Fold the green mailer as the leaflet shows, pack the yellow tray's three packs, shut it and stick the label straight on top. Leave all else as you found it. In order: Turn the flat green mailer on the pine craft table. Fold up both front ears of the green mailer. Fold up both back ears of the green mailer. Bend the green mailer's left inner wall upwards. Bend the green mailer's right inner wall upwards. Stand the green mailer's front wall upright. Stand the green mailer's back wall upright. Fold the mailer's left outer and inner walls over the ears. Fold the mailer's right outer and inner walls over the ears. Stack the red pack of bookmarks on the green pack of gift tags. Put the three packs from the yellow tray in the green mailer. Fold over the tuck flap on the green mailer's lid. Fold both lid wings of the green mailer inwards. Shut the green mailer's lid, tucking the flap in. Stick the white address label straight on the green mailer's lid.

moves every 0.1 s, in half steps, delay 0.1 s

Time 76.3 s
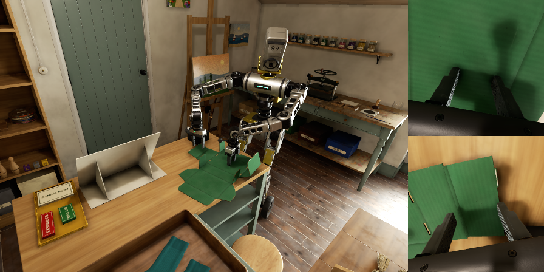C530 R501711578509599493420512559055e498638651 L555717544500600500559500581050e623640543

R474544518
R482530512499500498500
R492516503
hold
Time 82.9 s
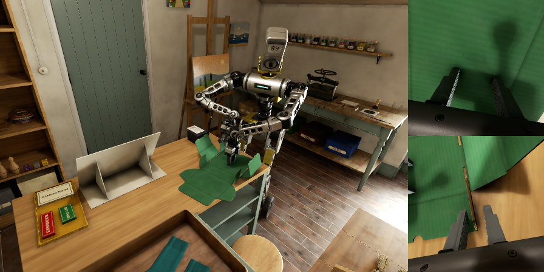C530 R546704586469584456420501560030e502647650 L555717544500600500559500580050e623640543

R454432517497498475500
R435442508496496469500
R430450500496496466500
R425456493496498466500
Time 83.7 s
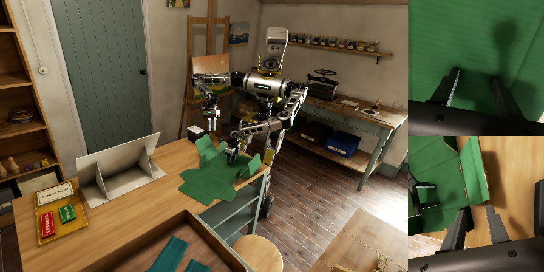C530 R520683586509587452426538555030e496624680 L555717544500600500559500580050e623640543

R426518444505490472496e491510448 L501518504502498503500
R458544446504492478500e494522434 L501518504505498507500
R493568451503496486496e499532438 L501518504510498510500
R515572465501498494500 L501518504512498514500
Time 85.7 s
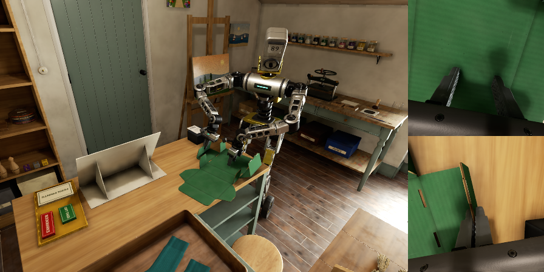C530 R513707569468595501423474558002e503631631 L555717544485598511559500580050e632642539

R508512497524502527516
R509512496506502505500
R512508489488500482514
R517508486480500470500
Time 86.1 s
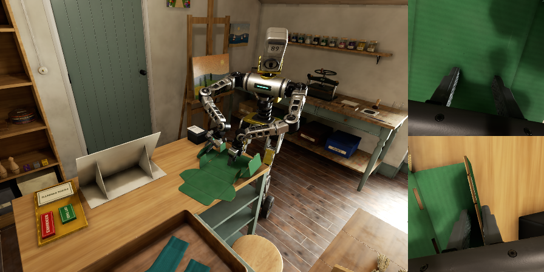C530 R515709568453587513429454554019e510633620 L555717544485598511559500580050e632642539

R521510481479500469512 L501518504
R524510479476498468500e479502536 L501520504498500497500
R523508480476498468505 L501520504493498490500
R521506481476500468500 L501520504491498487500
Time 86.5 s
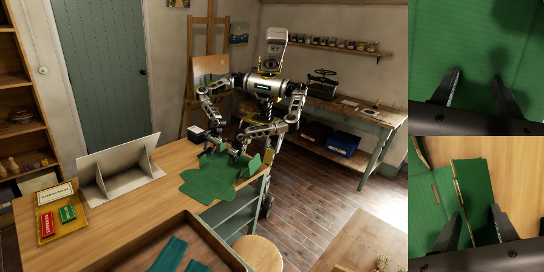C530 R518711565473596498422479559045e506634628 L555717544486598510559500580050e631642539

R519508485476500468503 L501520504492498488500
R514508488477500470500 L501520504492500488500
R510506493480500470500 L501520504492500488500
R504504495485500479500 L501520504495500493500
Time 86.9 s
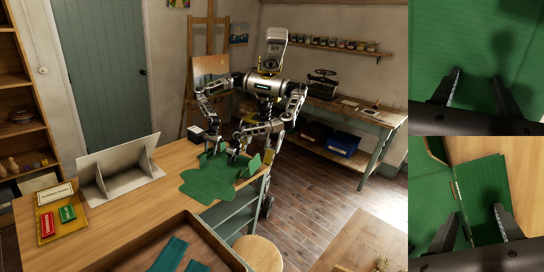C530 R522712562498598479421511560054e501637639 L555717544497600502559500580050e624640542

R502496496491500487500
R510464490
R519428485499500498500
R529408478e495458482
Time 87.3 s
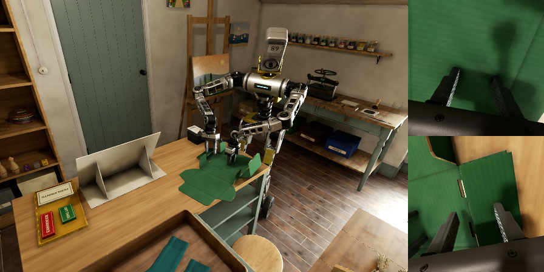C530 R524706561506596474422521559054e500634641 L555717544499600500559500580050e624640543

R536410482499500503495e497456478
R546440514493500512500
R552478554489502522495
R550510580488504528500 L499518506
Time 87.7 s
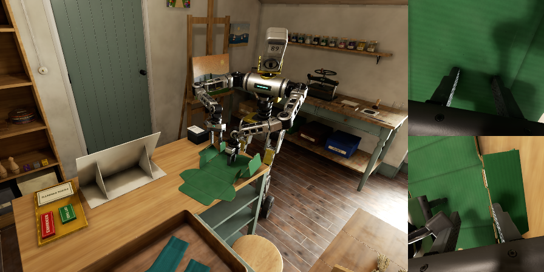C530 R533690562500595470421518558044e498628641 L555717544499600500559500580050e624640543

R549522585486504529494 L501518504
R550526587486504529500
R546530582486504529491e512538492
R531548556488502525500
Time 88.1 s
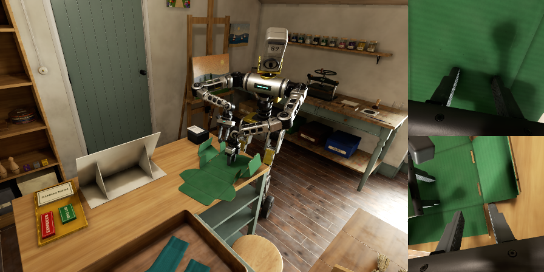C530 R544694580478589461420506559029e499635643 L555717544499600500559500580050e624640543

R513566525491502518495
R496566498495502511500
R486554483
R487532485
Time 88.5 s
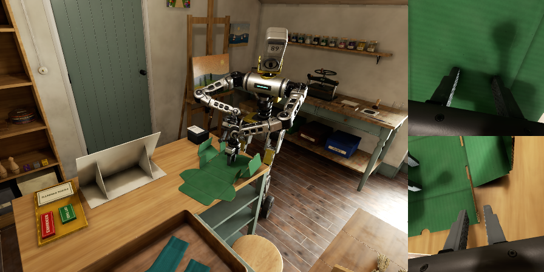C530 R546707585467583456420500560024e503643641 L555717544499600500559500580050e624640543

R494512492
hold
hold
R499500498500500500497
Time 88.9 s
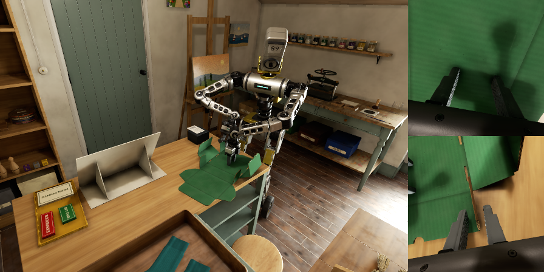C530 R545710583467584456420500560024e503644641 L555717544499600500559500580050e624640543

hold
R499500498502500499497
hold
R497502499500500500497
